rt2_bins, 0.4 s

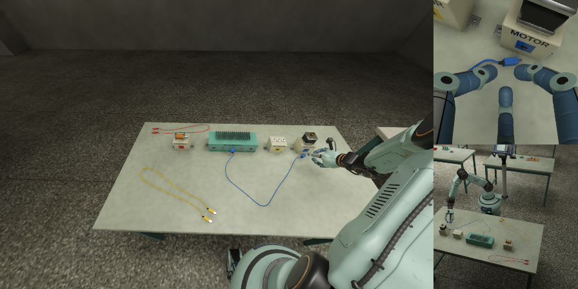R 490 -301 95, 66 15 -74, -6 -97 -25, 23, tips 0 -20 146, 17 10 146, -17 10 147. Base. Camera 45 211 736, 62 1 -78, 1 -100 0

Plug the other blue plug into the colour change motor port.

0 131 133 122 100 170 106 212 128 128 128 128 128 128 128 128 128 128 128 128
